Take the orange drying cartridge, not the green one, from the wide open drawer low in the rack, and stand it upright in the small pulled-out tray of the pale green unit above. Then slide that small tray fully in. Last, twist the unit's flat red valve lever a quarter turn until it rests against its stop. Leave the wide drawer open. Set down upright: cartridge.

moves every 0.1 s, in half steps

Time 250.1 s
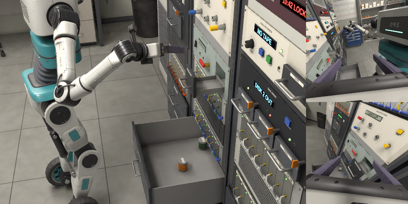C532 R508664610555538574583468455128e412685570 L453649735509538408400502491128e383662804

hold
R497510513500502502500
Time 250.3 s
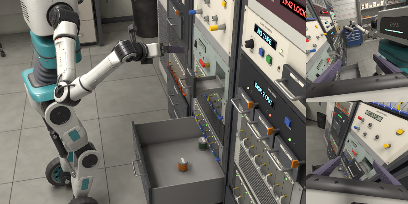C532 R507665611555538574583468454128e412685570 L453649735509538408400502491128e383662804

R492524532499502504500
R489540553497504507500
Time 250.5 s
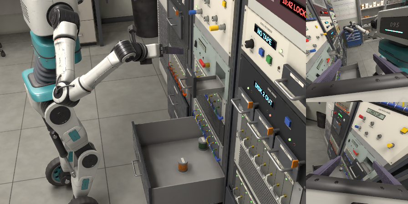C532 R507667614555539573583469454128e410686571 L453649735509538408400502491128e383662804

R486552570498504509500
R482560579496504511500
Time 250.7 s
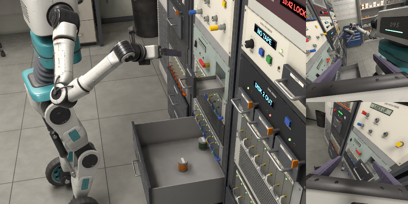C532 R505674624555543572583472452128e407688573 L453649735509538408400502491128e383662804

R480562580496506511500
R480560580496506511500
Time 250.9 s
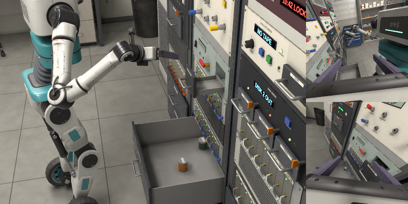C532 R503681632555546569583475451128e404690575 L453649735509538408400502491128e383662804

R482560579498506511500
R483564577498506511500
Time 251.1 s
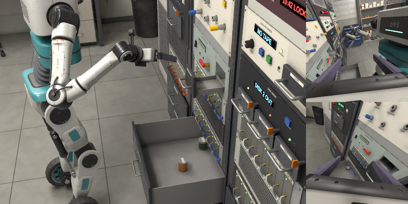C532 R501688641555549568583478449128e402692576 L453649735509538408400502491128e383662804

R485566575496504511500
R488572570496504511500
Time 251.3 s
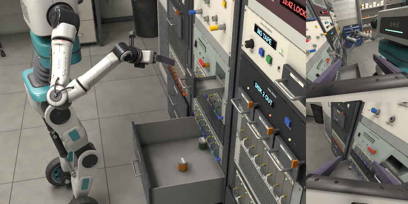C532 R499696650554552566583480448128e401693578 L453649735509538408400502491128e383662804

R493580563497506513500
R499586551497508513500
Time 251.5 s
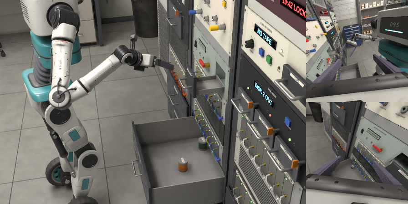C532 R499702655553555564583483446128e401695581 L453649735509538408400502491128e383662804

R506592540495506513500
R514598528495506513500
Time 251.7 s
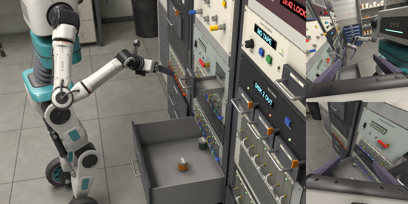C532 R500715660552559561582487444128e402698584 L453649735509538408400502491128e383662804

R519600514497506513500
R525600501497506513500
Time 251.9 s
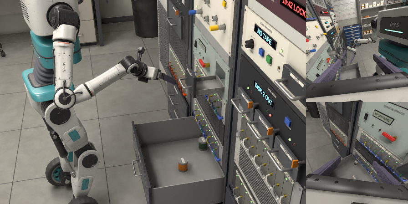C532 R502727661550563560581490442128e403700588 L453649735509538408400502491128e383662804

R529600490497506513500e514516526
R531596483496506511500
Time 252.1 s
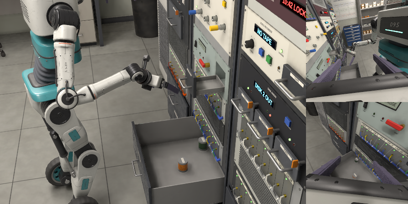C532 R506738660548566558580493440128e404702590 L453649735509538408400502491128e383662804

R533594481496506511500
R534596478496506511500
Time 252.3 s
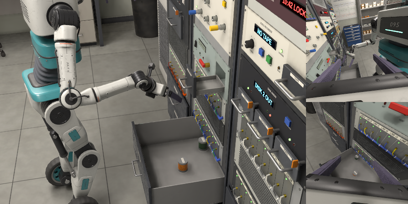C532 R509748658547568556579496439128e407703592 L453649735509538408400502491128e383662804

R534596477496508509500
R530586477496506509500
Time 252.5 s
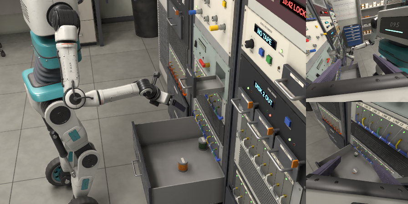C532 R513759656546571554578498437128e411704594 L453649735509538408400502491128e383662804

R527574482496504509500
R519554486497504507500
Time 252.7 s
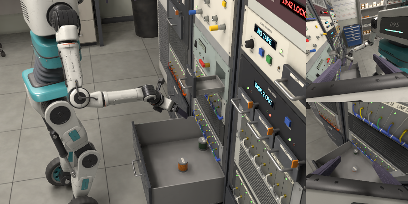C532 R516766654544573553577500436128e415705596 L453649735509538408400502491128e383662804

R511532492
R505514495498502500500
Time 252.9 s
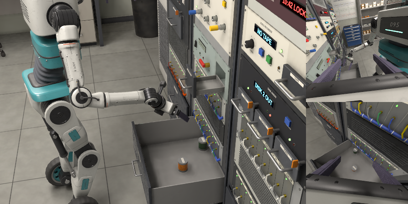C532 R517769653544573552576500435128e416705597 L453649735509538408400502491128e383662804

hold
R500500500
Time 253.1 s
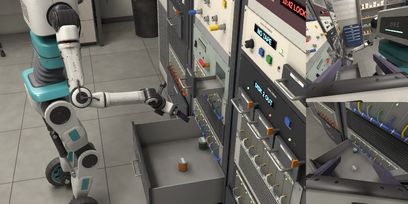C532 R517769653544574552576500435128e416705597 L453649735509538408400502491128e383662804

Re497504507
R500500500
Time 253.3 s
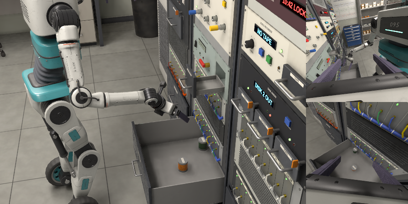C532 R517769653544574551576500435128e416705598 L453649735509538408400502491128e383662804

hold
hold
R500502500 L500502500
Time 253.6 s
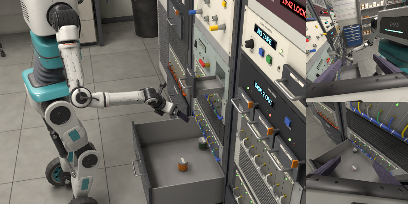C532 R517769653544574551576500435128e416706598 L453649735509538408400502491128e383662804

R500510500e502510500 L500510500e500510500
R500520500e500522500 L500520500e500522500
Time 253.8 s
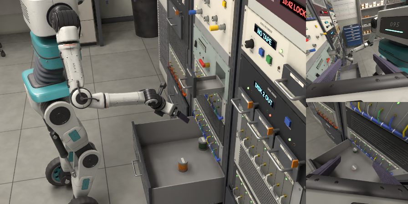C532 R517771653544574551576500435128e416706598 L453651735509538408400502491128e383663804

R500530500e500532500 L500530500e500530500
R500538500e500538500 L500538500e500538500
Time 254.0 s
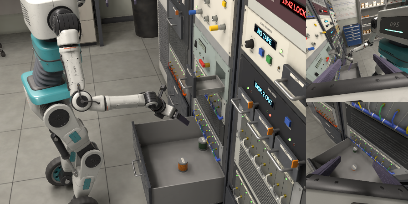C532 R517775653544574551576500435128e416710598 L453655735509538408400502491128e383666804

R500546500e502542502 L500546500e498544500
R500552500e503542504 L500552500e498546498
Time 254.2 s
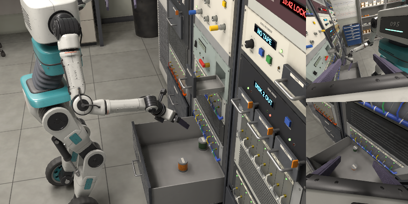C532 R517780653544574551576500435128e416714598 L453660735509538408400502491128e383671804

R500546500e502540502 L500546500e498542500
R500540500e500540500 L500540500e500540500
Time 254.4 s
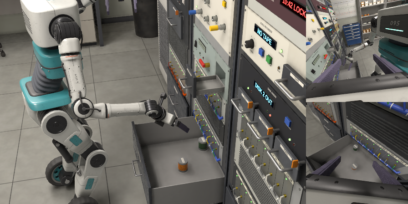C532 R517785653544574552576500435128e416719599 L453665735509538408400502491128e382676804

R500538500e500540500 L500538500e500540500
R500538500e500540500 L500538500e502538500
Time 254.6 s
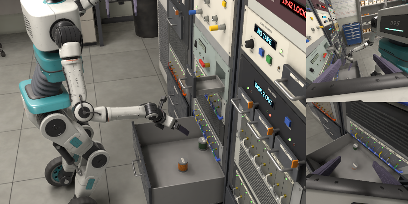C532 R517790653544574551576500435128e416723599 L453670735509538408400502491128e382680804

R500538500e502540500 L500538500e500538500
R500542500e502540500 L500540500e500540500
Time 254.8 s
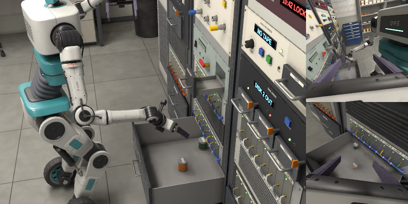C532 R517794653544574551576500435128e416728599 L453674735509538408400502491128e382685804

R500540500e500540500 L500540500e500540500
R502536500e500540500 L500538500e500540500
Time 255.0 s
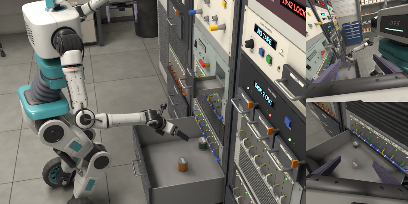C532 R517798653544574551576500435128e416732599 L453679735509538408400502491128e382689804

R500538500e500540500 L500540500e500540500
R500540500e500540500 L500538500e500540500
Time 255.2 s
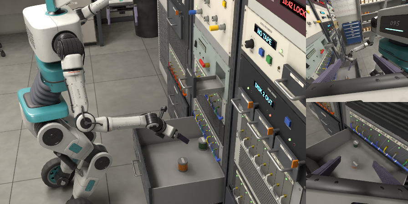C532 R517803653544574551576500435128e416737599 L453683735509538408400502491128e382694804

R500542500e500540500 L500540500e500540500
R500542498e500540500 L500540500e500540500
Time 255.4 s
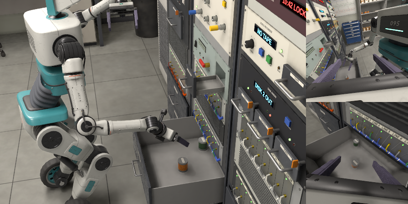C532 R517808653544574551576500435128e416741599 L453687735509538408400502491128e382698804

R500540500e500540500 L500542500e500540500
R500540500e500540500 L500540500e500540500
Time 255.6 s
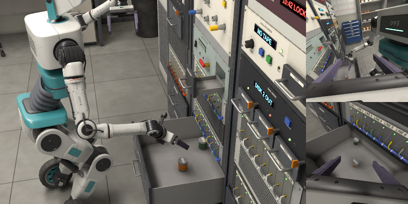C532 R517812653544574551576500435128e416746599 L453692735509538408400502491128e382703804

R500538500e500540500 L500538500e500540500
R500538500e500540500 L500538500e500538500
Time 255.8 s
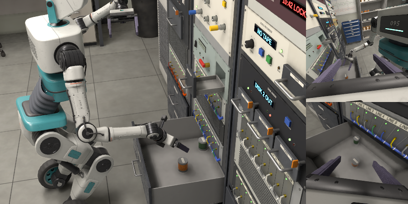C532 R517816653544574551576500435128e416750599 L453696735509538408400502491128e382707804

R500538500e500540500 L500538500e500538500
R500540500e500540500 L500540500e500540500
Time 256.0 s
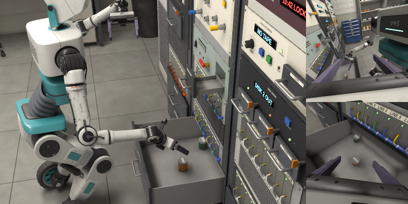C532 R517821653544574551576500435128e416754599 L453701735509538408400502491128e382711804

R500538500e500540500 L500540500e500540500
R500534500e500540498 L500536500e502538500
